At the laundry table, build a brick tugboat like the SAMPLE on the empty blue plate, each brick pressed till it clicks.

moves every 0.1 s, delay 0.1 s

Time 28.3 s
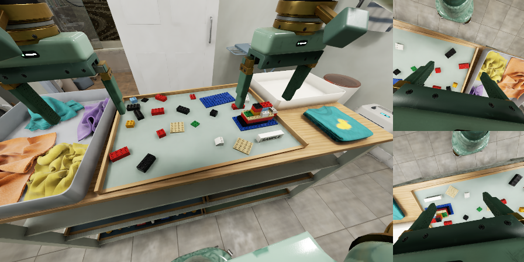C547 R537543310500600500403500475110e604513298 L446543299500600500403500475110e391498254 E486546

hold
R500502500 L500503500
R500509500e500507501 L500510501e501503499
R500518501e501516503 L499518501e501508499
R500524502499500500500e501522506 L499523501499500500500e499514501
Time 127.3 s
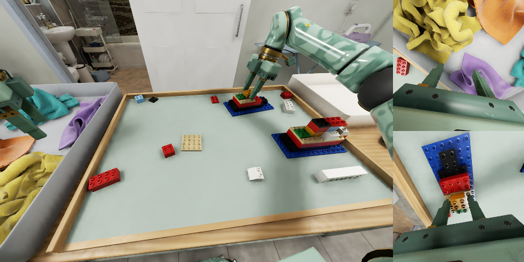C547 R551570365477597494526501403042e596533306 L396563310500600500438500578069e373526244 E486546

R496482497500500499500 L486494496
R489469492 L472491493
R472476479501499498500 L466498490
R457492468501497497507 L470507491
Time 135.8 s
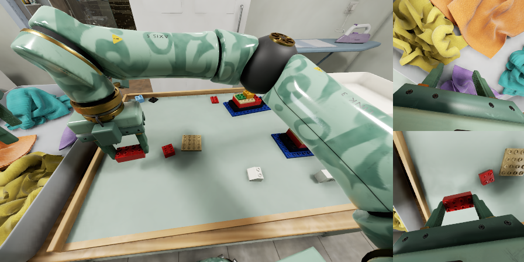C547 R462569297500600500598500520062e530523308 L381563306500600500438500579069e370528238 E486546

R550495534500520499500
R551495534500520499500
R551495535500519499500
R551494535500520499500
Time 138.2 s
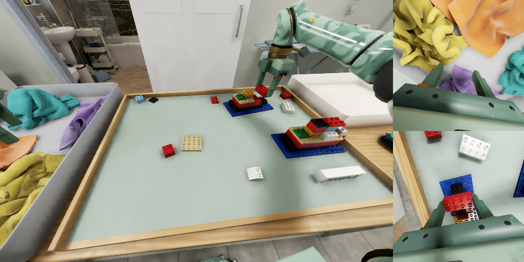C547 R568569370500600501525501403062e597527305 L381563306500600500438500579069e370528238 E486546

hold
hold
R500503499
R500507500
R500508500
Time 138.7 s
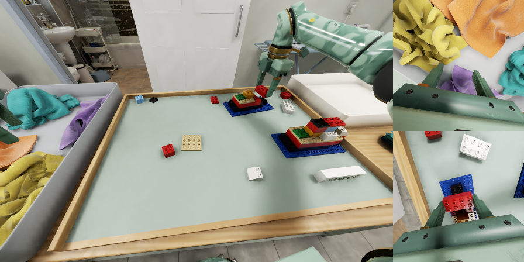C547 R568570370500600501526501403062e597527305 L381563306500600500438500579069e370528238 E486546

R499508499
R499508499
R499508499
R499506499
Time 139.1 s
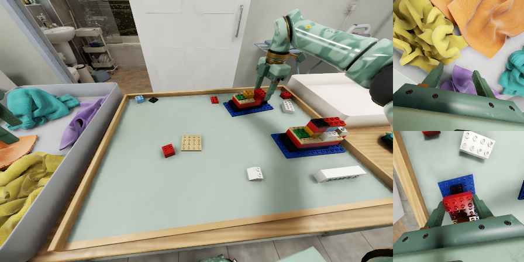C547 R567574370500600501526501403062e598529305 L381563306500600500438500579069e370528238 E486546

R499504499
hold
R500500499
hold
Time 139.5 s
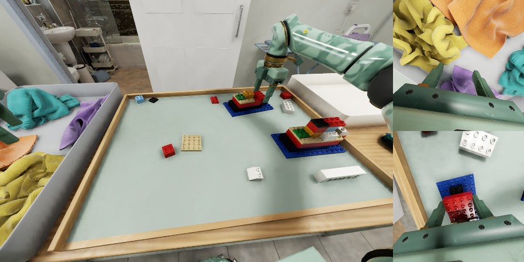C547 R567576370500600501526501403062e598531305 L381563306500600500438500579069e370528238 E486546

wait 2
R500504499
R500507499
R500510499499500500500
R500513499
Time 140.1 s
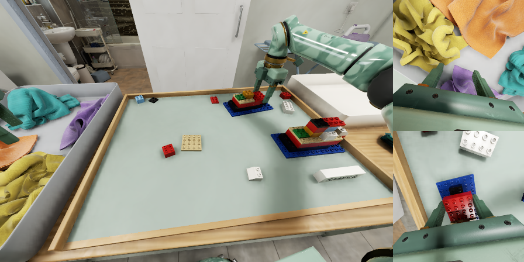C547 R567577370500600501526502403062e598531305 L381563306500600500438500579069e370528238 E486546

R500512499498500499500
hold
hold
R500506499
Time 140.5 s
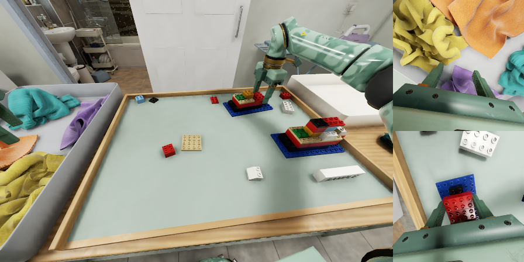C547 R567577370500600501526501403062e598531306 L381563306500600500438500579069e370528239 E486546

R500501499500500500512
R500500499
R500499499
hold
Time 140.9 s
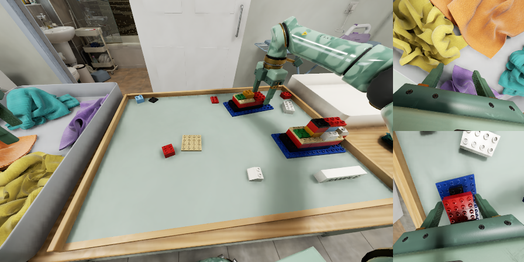C547 R567577370500600501526501403074e598531305 L381563306500600500438500579069e370528238 E486546

R500496499
R500481500
R498465499
R487462490500499500500
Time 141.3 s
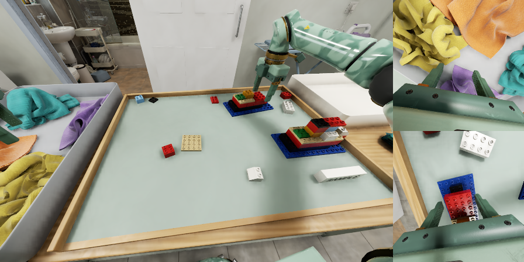C547 R567569370500600501526501403074e597527305 L381563306500600500438500579069e370528238 E486546

R474468480500498500500
R462484473500498500500
R454499467500498500500
R452506465499497500500
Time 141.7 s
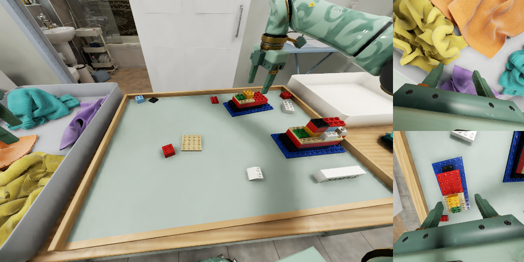C547 R551562359500600501529501404074e596523304 L381563306500600500438500579069e370528238 E486546

R451506464499497500475
R450506464500498501500
R450506464500498501500
R450506463499497501500
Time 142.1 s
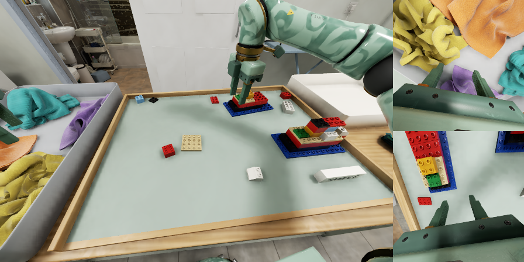C547 R532564345501600501532501405049e593525307 L381563306500600500438500579069e370528238 E486546

R450506464499497501500e471509513
R450507464499497501500e467510513
R450507464e462510512
R450506464499498501500
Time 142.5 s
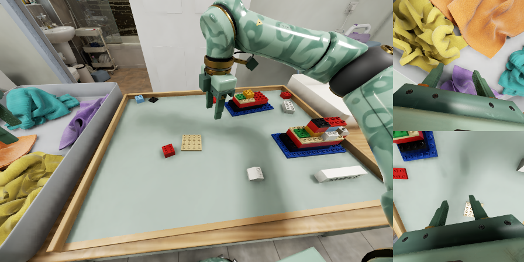C547 R510567329500600501536500407049e581528312 L382563306500600500438500579069e370527238 E486546

R451506463500497501500
R451506463500497500500
R452507465499497500500
R459512470499497501500
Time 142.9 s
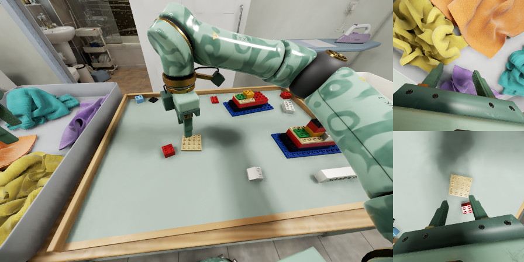C547 R489570314501600501540500408049e561531315 L381563306500600500438500579069e370528238 E486546

R469516477
R483514488500499501500
R495509496
R500504499
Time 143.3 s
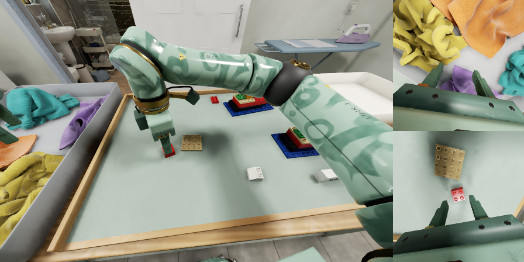C547 R477576306501600500542500409049e548535315 L382563306500600500438500579069e370528238 E486546

R501502500
hold
hold
R500500499
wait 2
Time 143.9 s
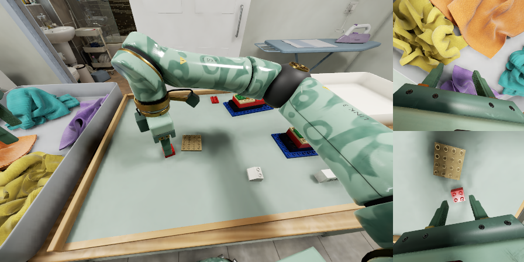C547 R477577306500600500542500409049e548536315 L381563306500600500438500579069e370528238 E486546

hold
R501509499500500500496
R501518499
R500516500
R500510500
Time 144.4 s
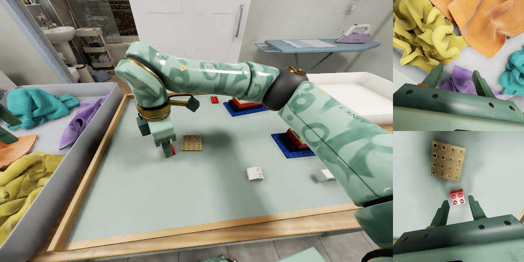C547 R477581306500600500542500409045e548539315 L381563306500600500438500579069e370528238 E486546

R500505499
R500502499501500500460
R500500500501500500460
R500500500500500500490
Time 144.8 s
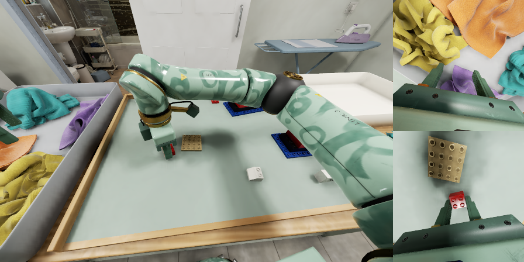C547 R477584306500600500542500409031e548541315 L381563306500600500438500579069e370528238 E486546

R501500500500500500490
R501497500500500500490
R501482500
R505467502500501500500
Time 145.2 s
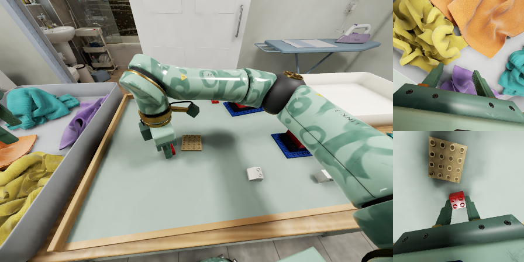C547 R477583306500600500542500409030e548540315 L381563306500600500438500579069e370528238 E486546

R520467513500502500500
R537475525500502500500
R546484531500502500500
R549489532500502500500
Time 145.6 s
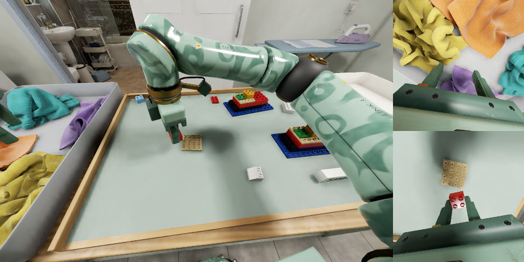C547 R486571312500600500540501408030e557532316 L382563306500600500438500579069e370528238 E486546

R549491532500502499500
R549491533500502499500
R549492533500502499500
R549492533501502500500
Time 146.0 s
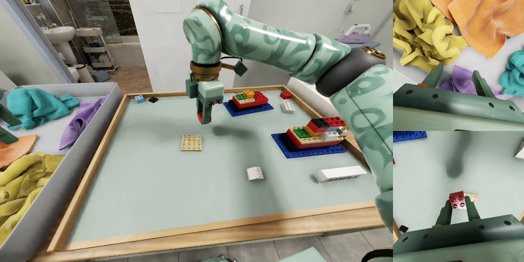C547 R510566328500600500537500407030e581527312 L381563306500600500438500579069e370528238 E486546

R549492532501503500500
R549491532
R549491533500502499500
R549492533500502499500
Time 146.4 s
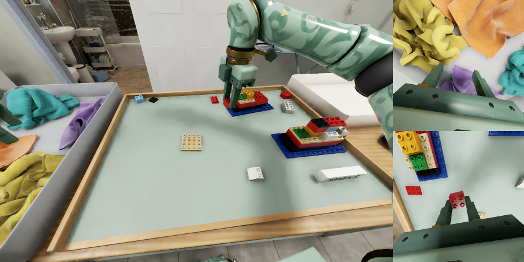C547 R529563341499600500534501406030e591525307 L381563306500600500438500579069e370528238 E486546

R549492533501502499500
R549491533501503499500
R549491533
R548492533501502499500
